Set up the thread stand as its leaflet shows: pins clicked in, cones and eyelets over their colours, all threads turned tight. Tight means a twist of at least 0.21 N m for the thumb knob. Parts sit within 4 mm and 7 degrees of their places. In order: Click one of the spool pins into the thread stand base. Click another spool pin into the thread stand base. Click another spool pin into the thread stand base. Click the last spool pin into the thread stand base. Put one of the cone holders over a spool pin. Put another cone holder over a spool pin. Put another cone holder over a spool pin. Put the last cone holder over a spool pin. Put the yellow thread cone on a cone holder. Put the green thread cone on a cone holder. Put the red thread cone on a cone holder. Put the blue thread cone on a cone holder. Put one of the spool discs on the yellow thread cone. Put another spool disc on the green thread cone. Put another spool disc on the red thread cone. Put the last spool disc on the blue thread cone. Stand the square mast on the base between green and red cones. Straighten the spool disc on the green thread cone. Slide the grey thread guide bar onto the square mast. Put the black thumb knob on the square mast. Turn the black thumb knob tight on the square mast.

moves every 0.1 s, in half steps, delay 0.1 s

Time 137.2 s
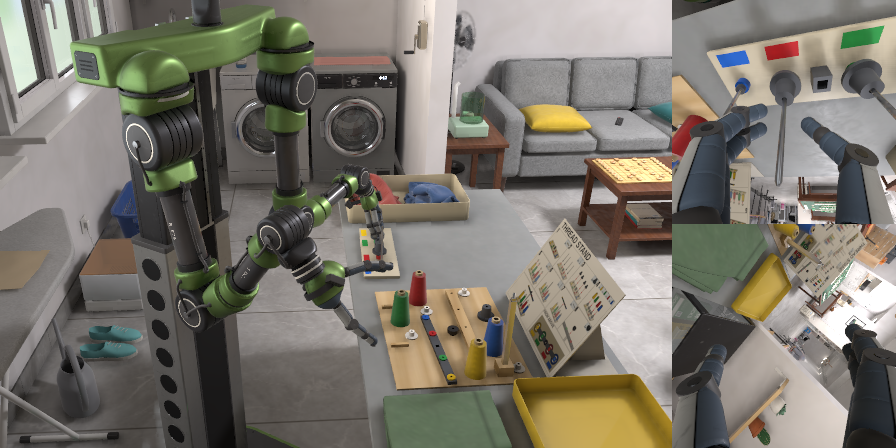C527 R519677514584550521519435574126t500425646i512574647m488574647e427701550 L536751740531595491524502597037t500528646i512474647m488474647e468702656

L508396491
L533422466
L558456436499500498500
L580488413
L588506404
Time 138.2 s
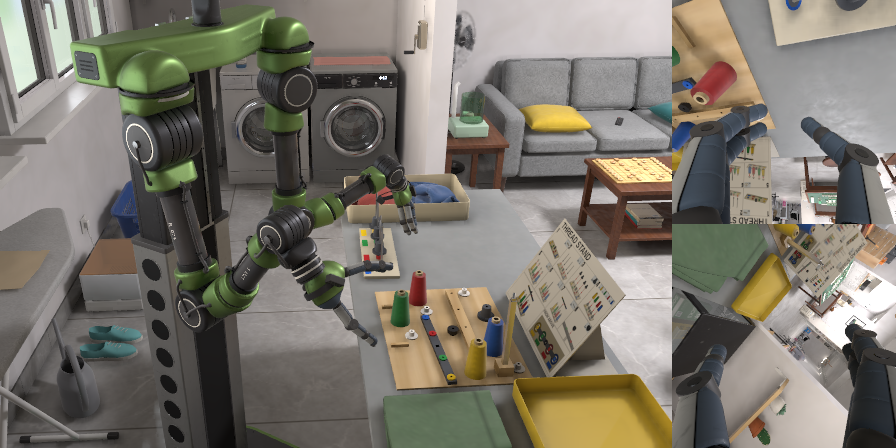C527 R519677514584550521519435574126t500425646i512574647m488574647e427701550 L562738712532594491524501597037t500528646i512474647m488474647e468702656

L583528402
L581530402
L580532401
L580534401
L578536401501502497500
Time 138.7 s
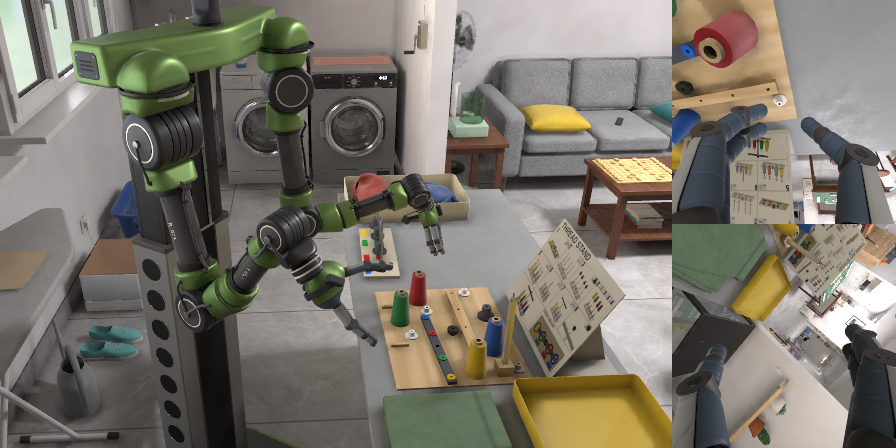C527 R519677514584550521519435574126t500425646i512574647m488574647e427701550 L581745691533594491524501597037t500528646i512474647m488474647e474702658

L578538401
L576538402
L578538401499500498500
L576538402
L573544405
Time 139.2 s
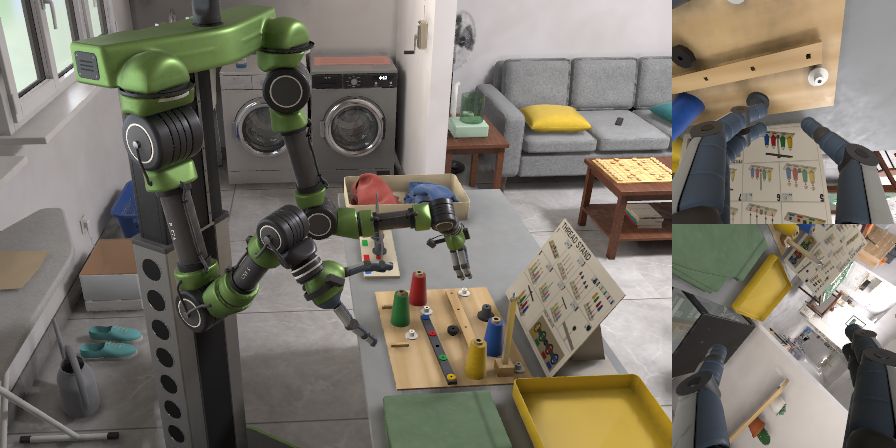C527 R519677514584550521519435574126t500425646i512574647m488574647e427701550 L598754669534594492524500597037t500528646i512474647m488474647e487701657

L566548414499500498500
L547548435
L527540461
L511524483
hold
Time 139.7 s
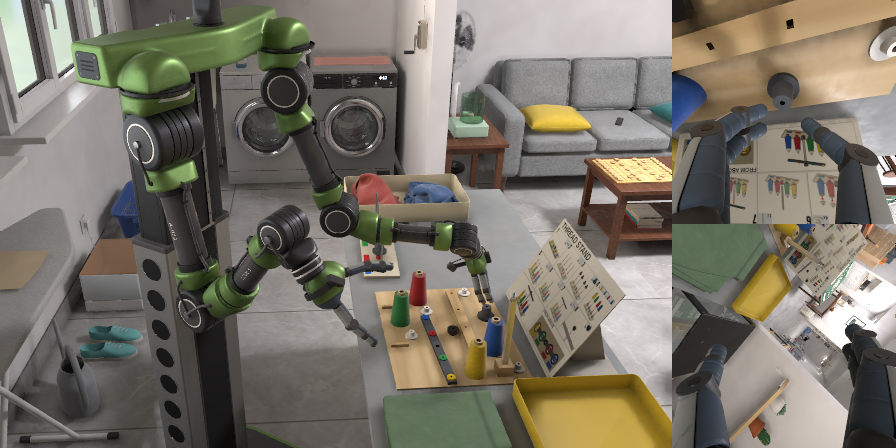C527 R519677514584550521519435574126t500425646i512574647m488574647e427701551 L610764654534594492524500597037t500528646i512474647m488474647e501696653

hold
L498498501
hold
hold
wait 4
L498510501
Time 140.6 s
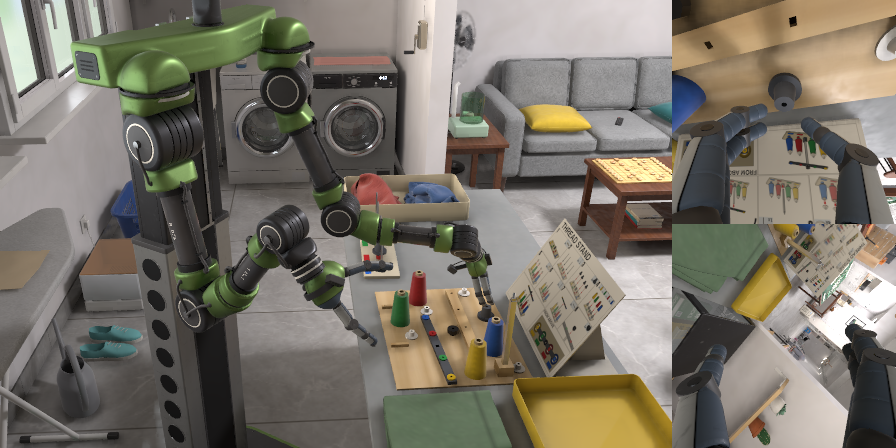C527 R519677514584550521519435574126t500425646i512574647m488574647e427701550 L610765654535593491524500597037t500528646i512474647m488474647e502696652

L498524501
L498542501
L498548501
L496544501
L496534501
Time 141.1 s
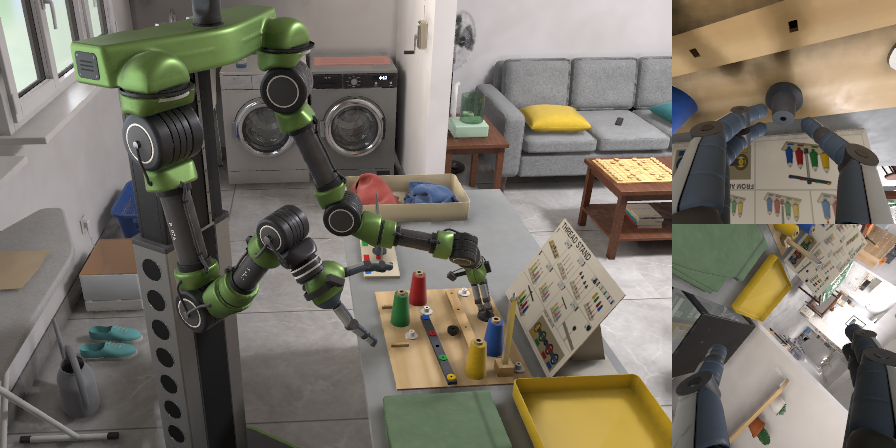C527 R519677514584550521519435574126t500425646i512574647m488574647e427701551 L610772654534593492524500597037t500528646i512474647m488474647e504695652

hold
L498506501
hold
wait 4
L500498500
hold
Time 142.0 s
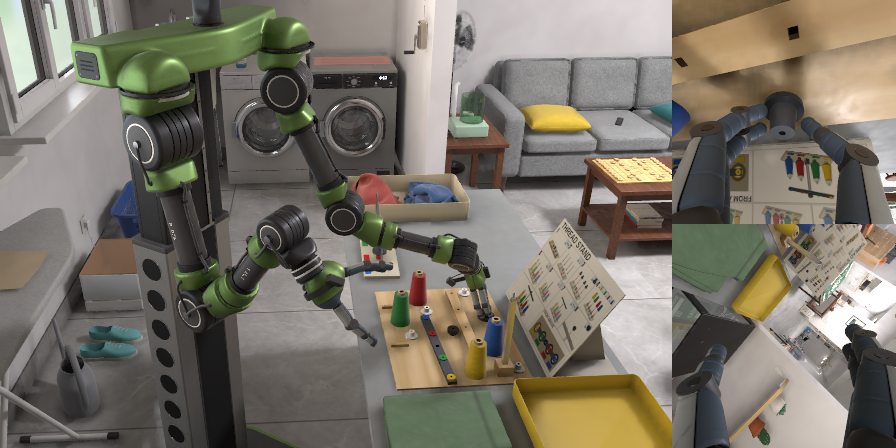C527 R519677514584550521519435574126t500425646i512574647m488574647e427701551 L610775654534593491524500597037t500528646i512474647m488474647e505695652

hold
hold
Lt500495500i500506500m500505500
hold
Lt500494500i500506500m500506500
Lt500494500i500506500m500506500
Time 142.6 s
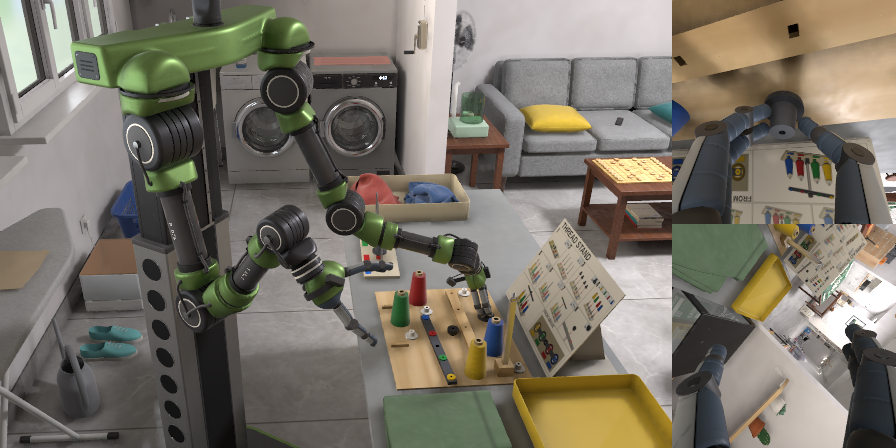C527 R519677514584550521519435574126t500425646i512574647m488574647e427701551 L610775654535593491524500597028t500524646i512478647m488478647e505695652

Lt500494500m500505500
Lt500497499i500504499m500502499
Lt500494497i500506497m500504498
Lt500493497i500507497m500505498
Lt500492497i500508497m500506498
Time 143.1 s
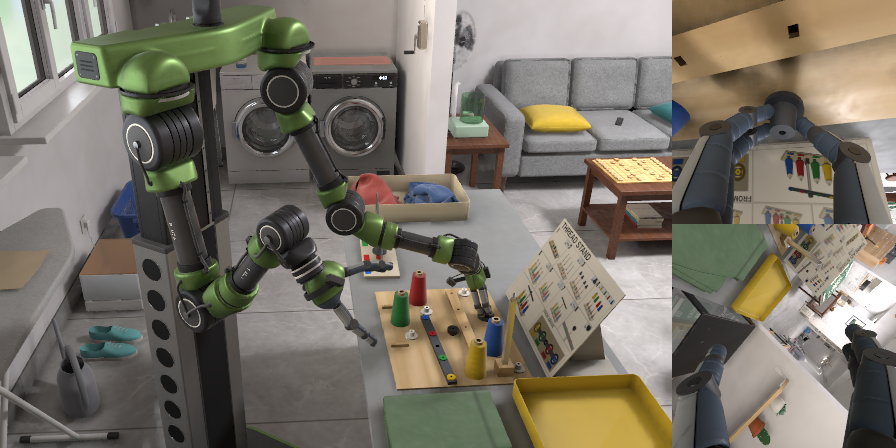C527 R519677514584550521519435574126t500425646i512574647m488574647e427701551 L610775654534593491524500597022t500520646i512481647m488481646e505695652

hold
hold
L498480501
L493462504
L474438522
L449424543
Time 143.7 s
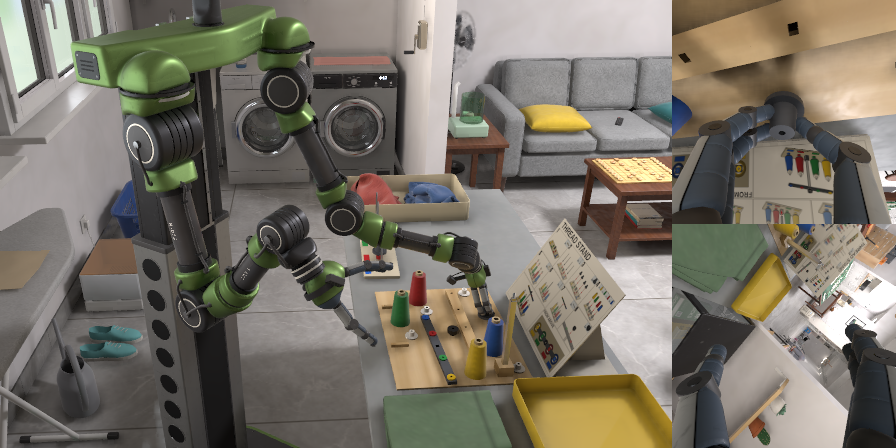C527 R519677514584550521519435574126t500425646i512574647m488574647e427701551 L610773654535593492524500597021t500520645i512481647m488482646e504695652

L427422563
L414428576t500492498i500508498
L406436583
L404442584
L404442584
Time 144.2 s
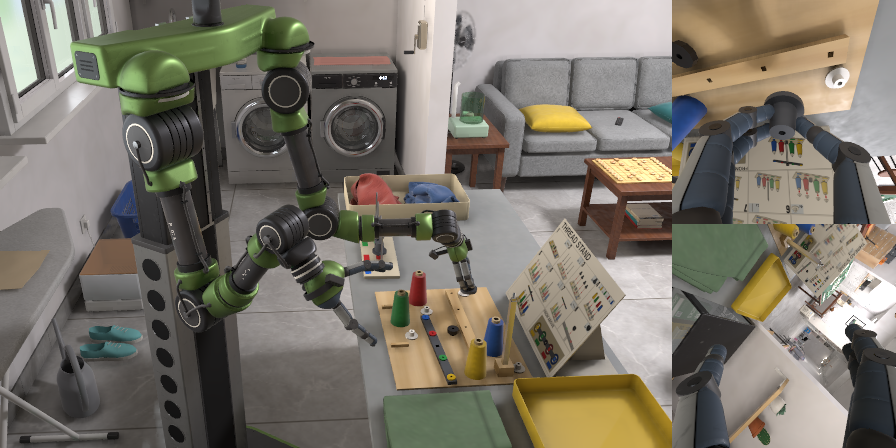C527 R519677515584549521519435574126t500425646i512574647m488574647e427701551 L596757667535593491524500597021t500520645i512481647m488482646e486701656

L405442581
L404442584
L404444584
L404444584
L404442584
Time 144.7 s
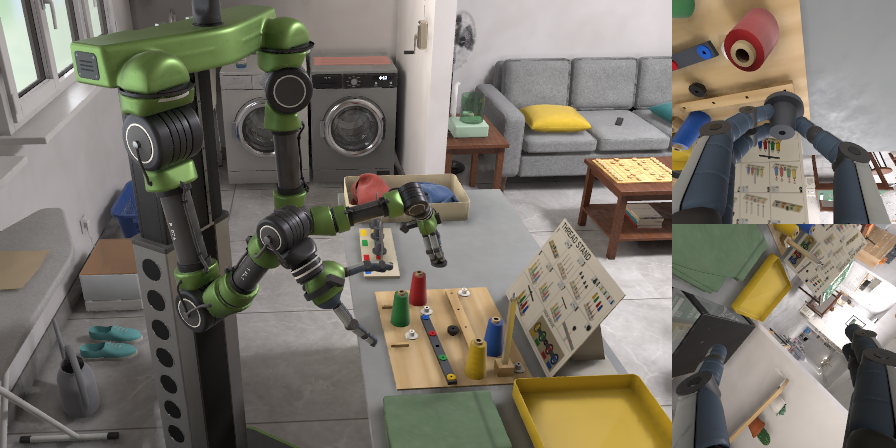C527 R519677514584549521519435574126t500425646i512574647m488574647e427701550 L575745686535593491524500597021t500520645i512481647m488482646e468702656

L404442584
L404442584
L404442584
L404442584
L406444583
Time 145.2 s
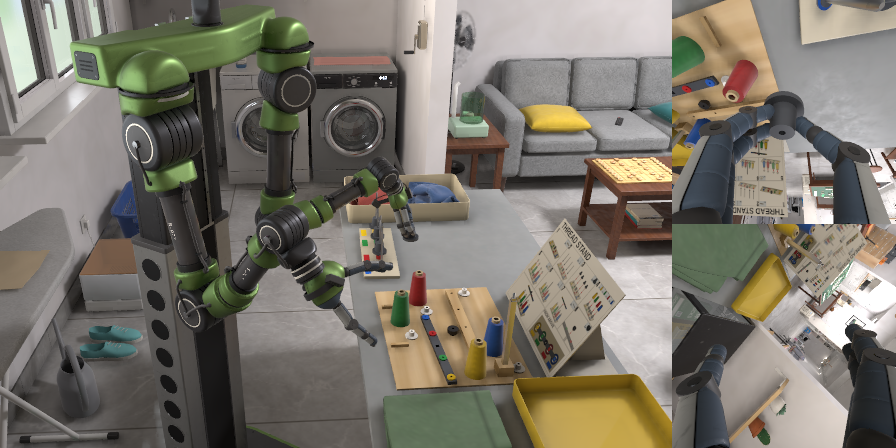C527 R519677514584549521519435574126t500425646i512574647m488574647e427701550 L557734702535593491524500597021t500520645i512481647m488482646e458702651

L411446579
L428458563
L448468545
L471482525
hold
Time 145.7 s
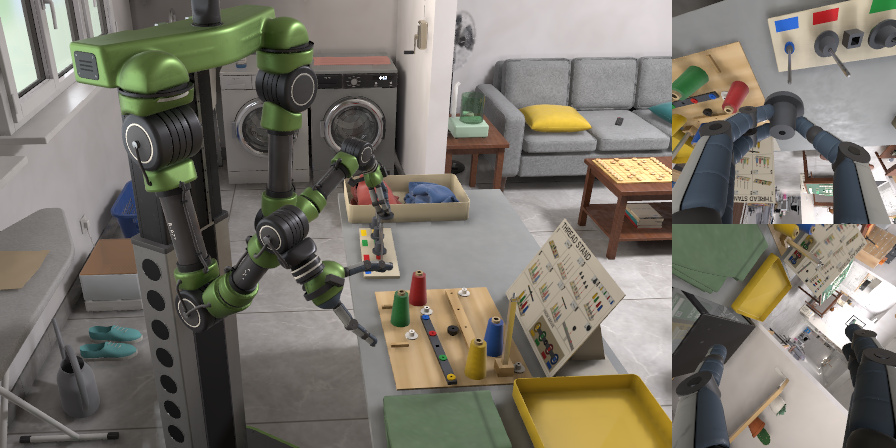C527 R519677514584549521519435574126t500425646i512574647m488574647e427701550 L538722719535593491524500597021t500520645i512481647m488482646e460702647

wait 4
L498500501
hold
hold
L498500501
hold
hold
L496514501
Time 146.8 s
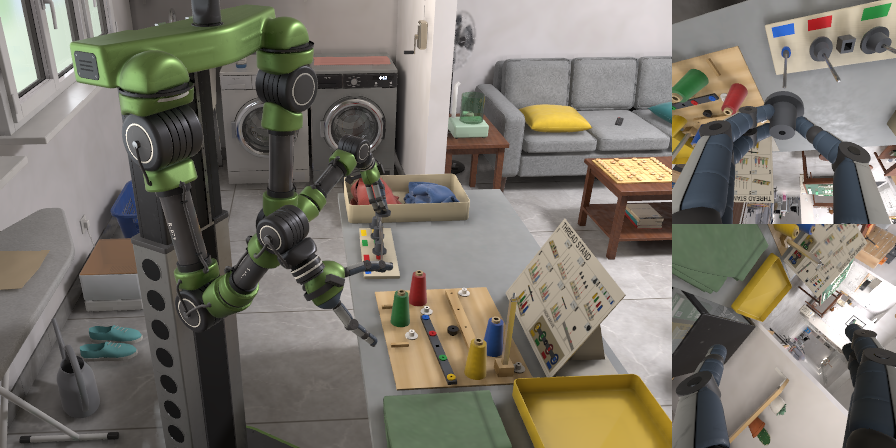C527 R519677514584550521519435574126t500425646i512574647m488574647e427701550 L536722721534593491524500597021t500520645i512481647m488482646e461702648

L496530501499500503500
L498546501
L498550501499500504500
L498544501
L497536499
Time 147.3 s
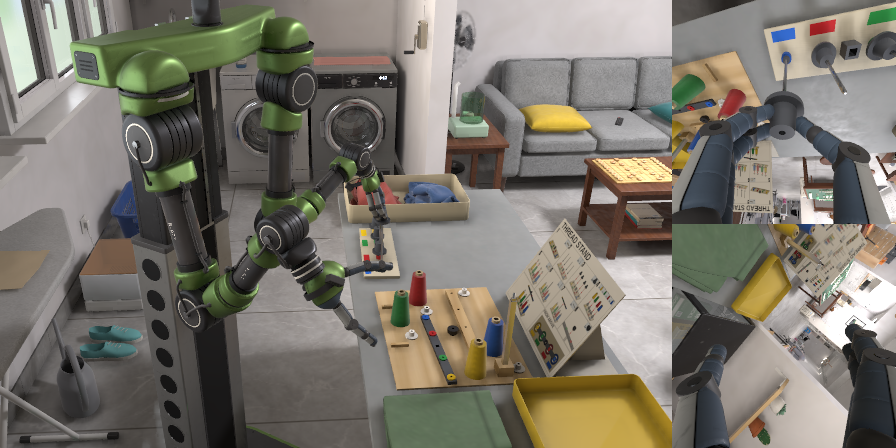C527 R519677514584550521519435574126t500425646i512574647m488574647e427701550 L536729721533594491524501597021t500520645i512481647m488482646e460701647

L497536499
L497546499
L498568501
L498592501
L498608501
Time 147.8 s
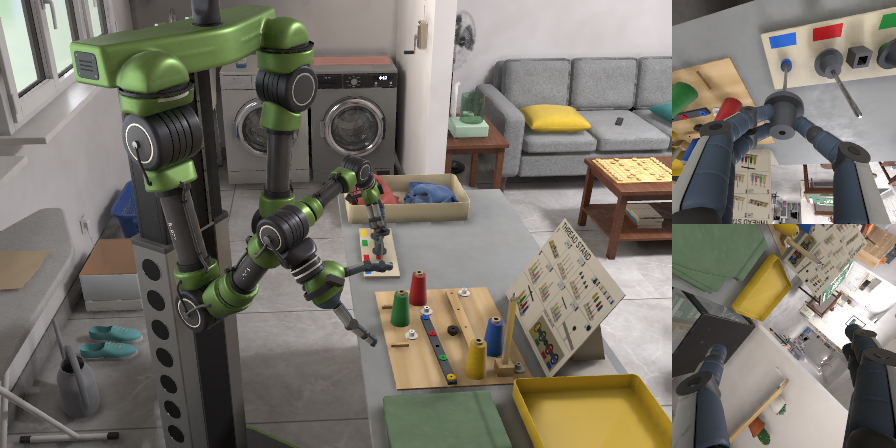C527 R519677514584550521519435574126t500425646i512574647m488574647e427701550 L536740721532594491524501597021t500520645i512481647m488482646e458701645

L498614501
L497606499
L497592499
L497568499
L498544501
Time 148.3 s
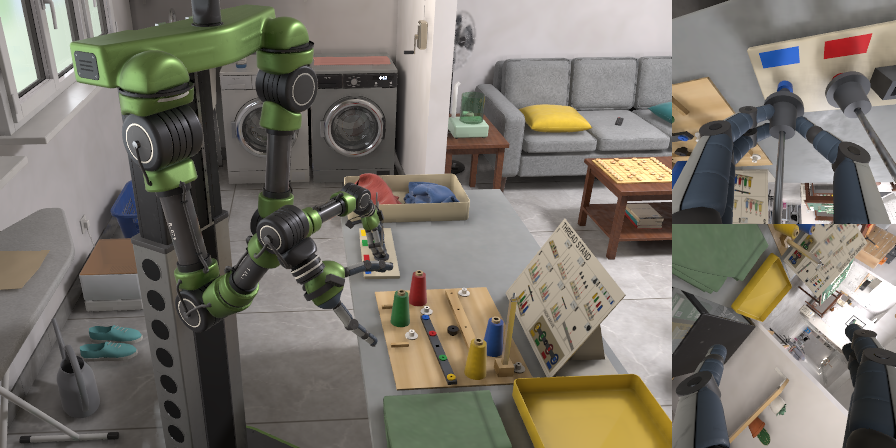C527 R519677514584550521519435574126t500425646i512574647m488574647e427701550 L536763721532594491524501597021t500520645i512481647m488482646e458701644

L498522501
hold
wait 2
Lt500496499i500504499m500503500
Lt500499500i500500501m500500501
Lt500501500i500498500m500498500
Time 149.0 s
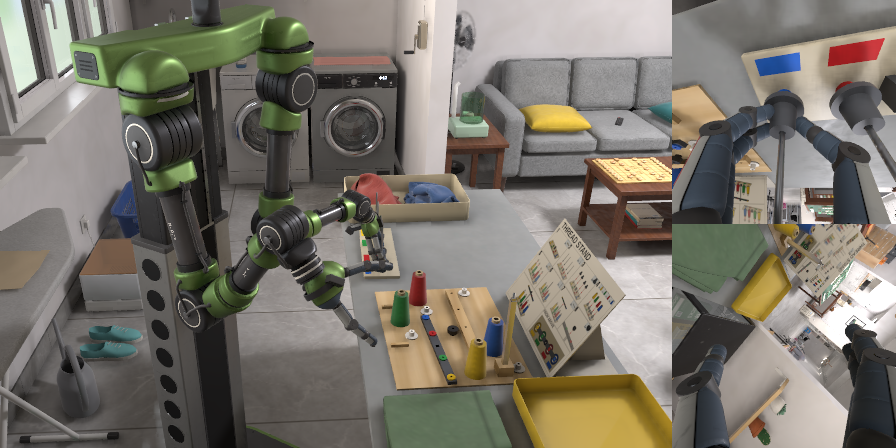C527 R519677514584550521519435574126t500425646i512574647m488574647e427701550 L536767720532594491524501597021t500520645i512481647m488481647e458701645

Lt500503500i500497500m500497500
Lt500504499i500496499m500496499
Lt500506500i500494500m500495500
Lt500504500i500496500
Li500498500
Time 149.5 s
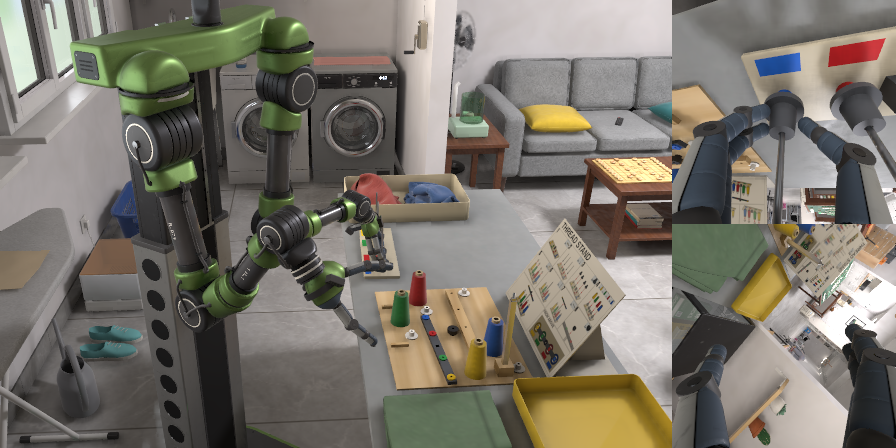C527 R519677514584550521519435574126t500425646i512574647m488574647e427701550 L536768720532594491524501597032t500525645i512476647m488476647e458701645

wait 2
L498484501t500508500i500492500m500491500
L498464501t500512500i500488500m500488500
L498434501t500510500
L498412501
L498396501
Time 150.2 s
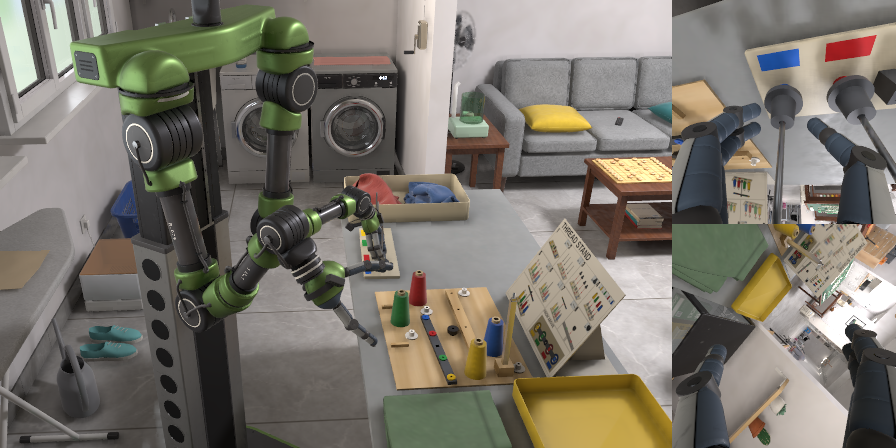C527 R519677514584550521519435574126t500425646i512574647m488574647e427701550 L536762721532594491524501597054t500536645i512465647m488465647e457701644

L498392501
L499390498
L502396489
L518420454501502504500
L533450419502506506500
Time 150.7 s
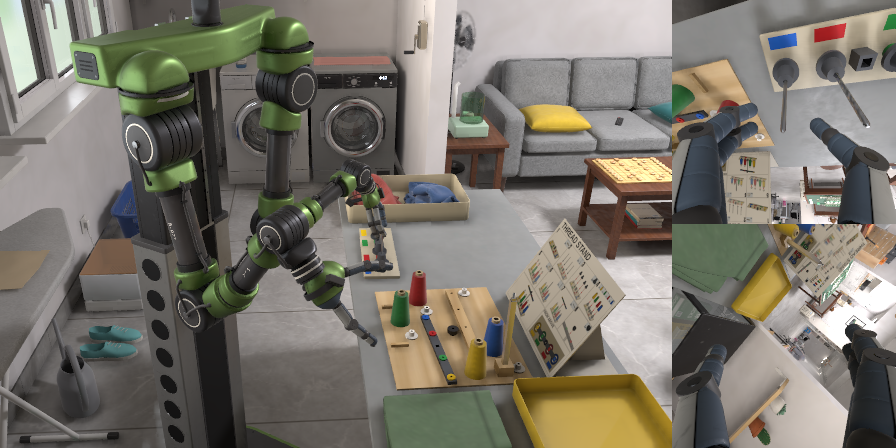C527 R519677514584550521519435574126t500425646i512574647m488574647e427701550 L537740720532594491524501597057t500538645i512463647m488463647e458701644

L544480390503508508500
L548496380503508508500
L549506377503508508500
L551510379503508508500
L551512379501506508500
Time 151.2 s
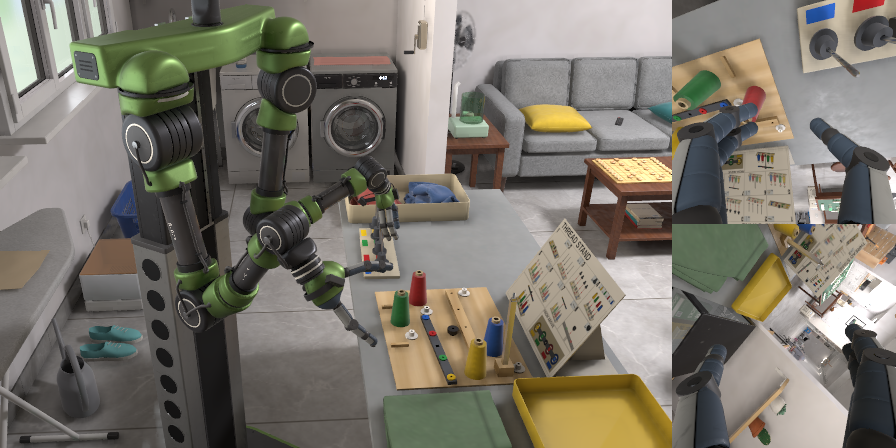C527 R519677514584550521519435574126t500425646i512574647m488574647e427701550 L546734698527596493528499596057t500538645i512463647m488463647e451700648

L551510379501506508500
L551510377501508508500
L551510377503508508500
L551510377503508508500
L551510377503508508500
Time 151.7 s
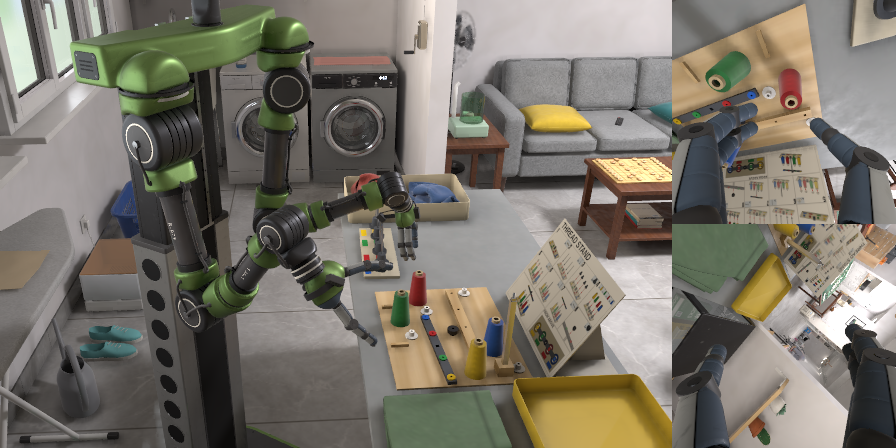C527 R519677514584550521519435574126t500425646i512574647m488574647e427701550 L557737672520598494533499594057t500538645i512463647m488463647e456701656

L551508377501508508500
L551508377501508508500
L551508379501508510500
L551510379503508509500
L549510377503506508500
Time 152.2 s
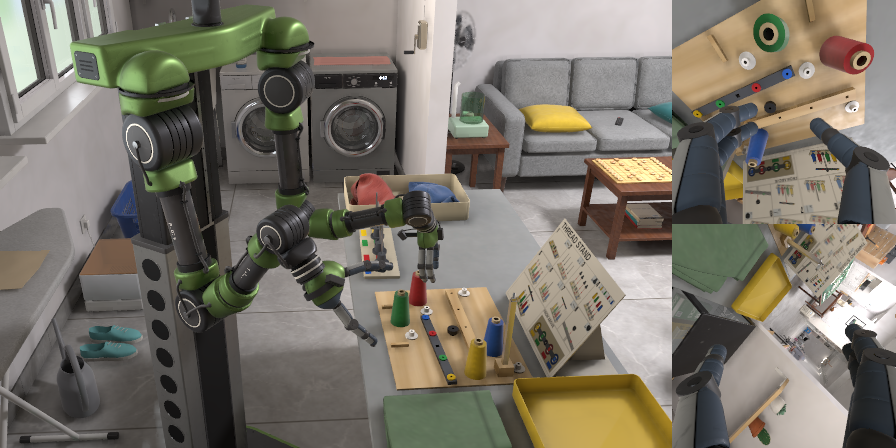C527 R519677514584550521519435574126t500425646i512574647m488574647e427701550 L568739645514599495538499592057t500538645i512463647m488463647e473702655

L549510377503506508500
L549508377503508508500
L551508377503508508500
L551508377503508508500
L549510379501506508500
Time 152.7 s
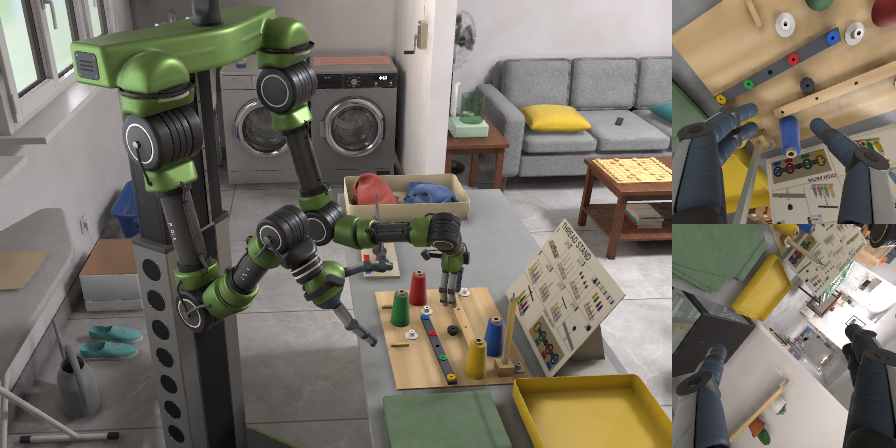C527 R519677514584550521519435574126t500425646i512574647m488574647e427701550 L579742618507600498543499590057t500538645i512463647m488463647e492698644

L549516384501506508500
L545522391501506508500
L533528419502506506500
L518530449
L505522479
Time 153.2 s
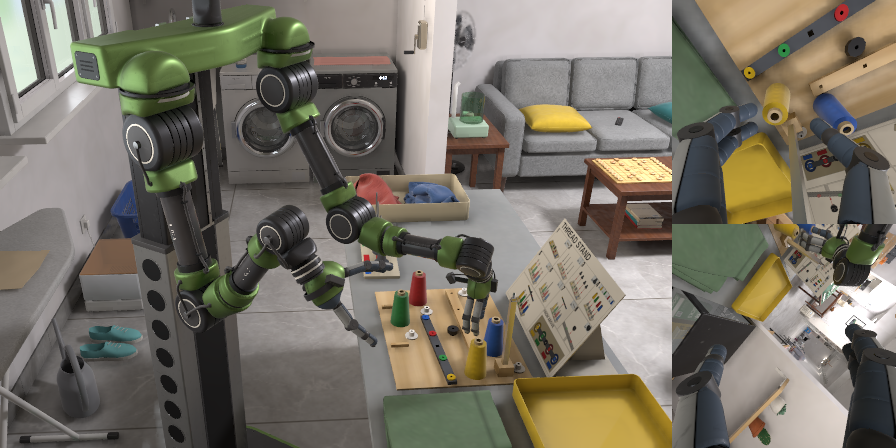C527 R519677514584550521519435574126t500425646i512574647m488574647e427701551 L589746593501600500548500588057t500538645i512463647m488463647e510688628

hold
hold
hold
hold
hold
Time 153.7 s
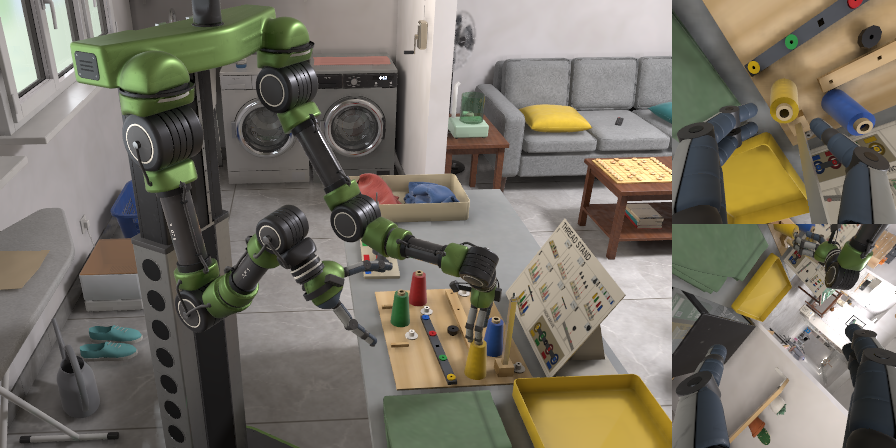C527 R519677514584549521519435574126t500425646i512574647m488574647e427701551 L590749590500600500548500588057t500538645i512463647m488463647e511686625

hold
hold
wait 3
L501514502
L501532502
L501554502
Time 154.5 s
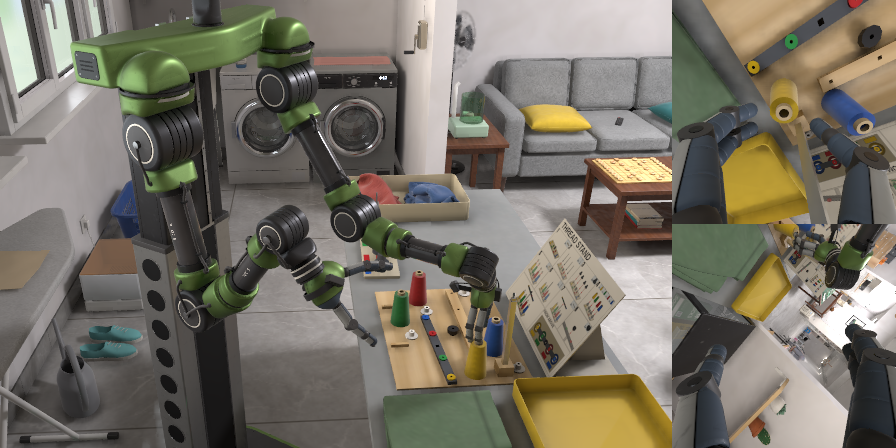C527 R519677514584549521519435574126t500425646i512574647m488574647e427701551 L590749590500600500548500588057t500538645i512463647m488463647e512686625

L499566503
L498560501
L498544501
L498522501
hold
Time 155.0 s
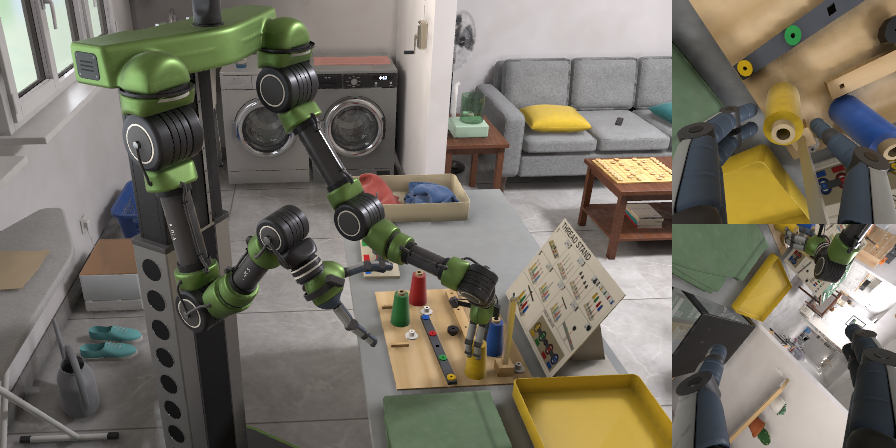C527 R519677514584550521519435574126t500425646i512574647m488574647e427701551 L591761590500600500548500588057t500538645i512463647m488463647e514684624

hold
hold
hold
Lt500496500i500504500m500504500
Lt500488500i500512500m500512500
Lt500488500i500512500m500512500
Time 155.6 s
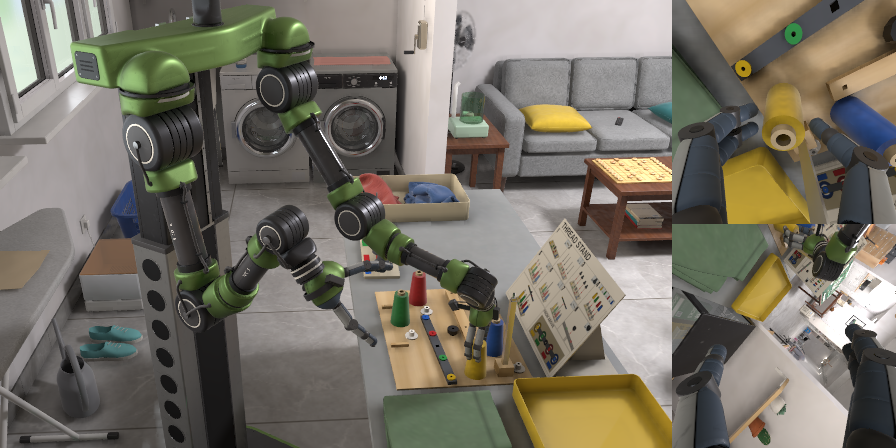C527 R519677514584549521519435574126t500425646i512574647m488574647e427701551 L591763590501600500548500588053t500536645i512465647m488465647e514684624

Lt500498500i500502500m500502500
Lt500495499i500505499m500504499
Lt500490497i500508498m500508498
Lt500486496i500511497m500511497
Li500510497
Lt500488497i500510497m500510498
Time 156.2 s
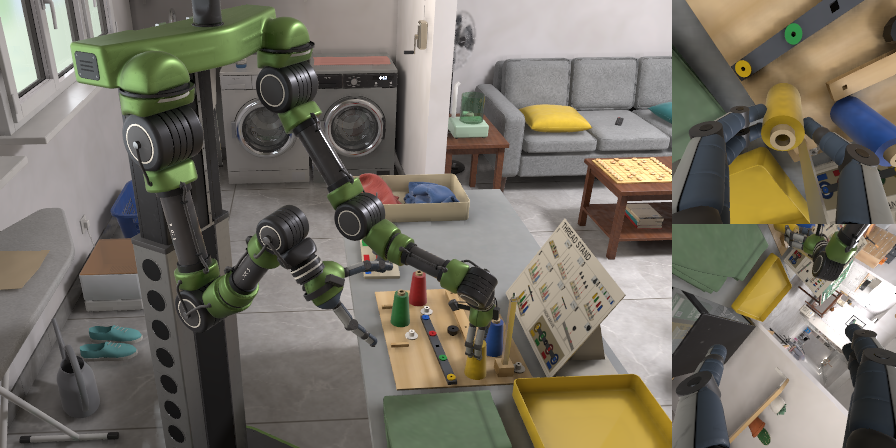C527 R519677514584549521519435574126t500425646i512574647m488574647e427701551 L591763590500600500548500588035t500526645i512474647m488474646e514684624

hold
hold
hold
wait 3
L499482503
L496464508
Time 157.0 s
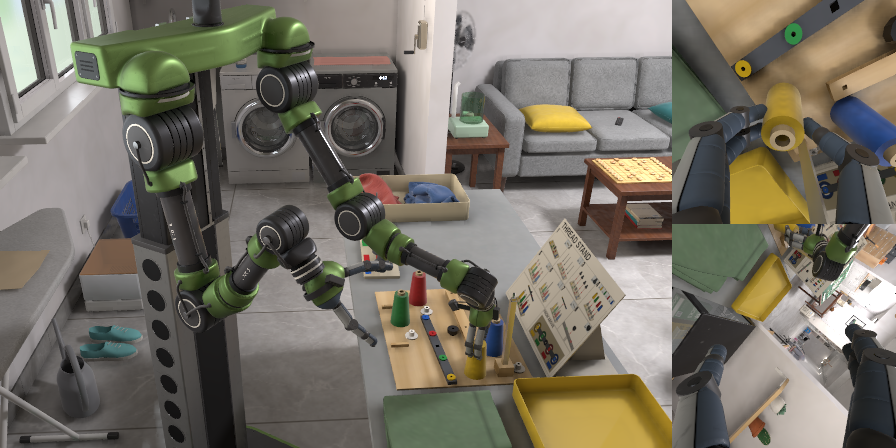C527 R519677514584549521519435574126t500425646i512574647m488574647e427701551 L591763590500600500548500588035t500526645i512474646m488474646e514684624

L490442533500498500500
L482432563
L473434594500496500500
L467444613500494500500
L464454622500492500500
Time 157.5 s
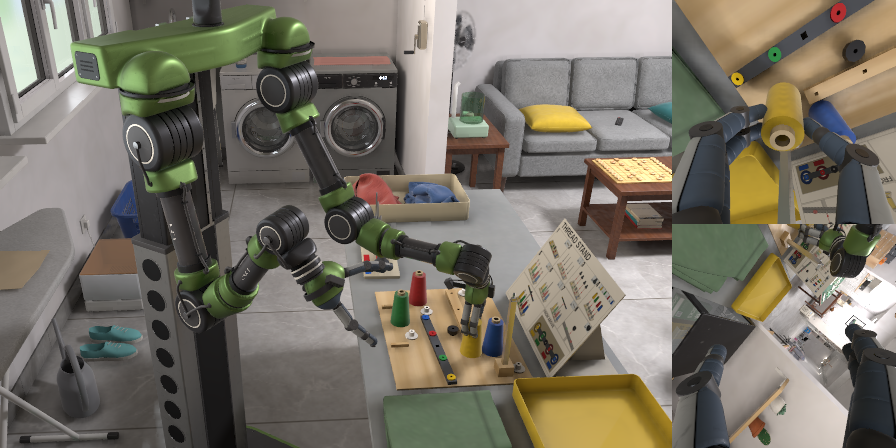C527 R519677514584549521519435574126t500425646i512574647m488574647e427701551 L588751601501600500547500588035t500526645i512474646m488474646e507690631

L463458625
L464460624501494502500
L463460625501494502500
L463462625501492502500
L463462625502494499500
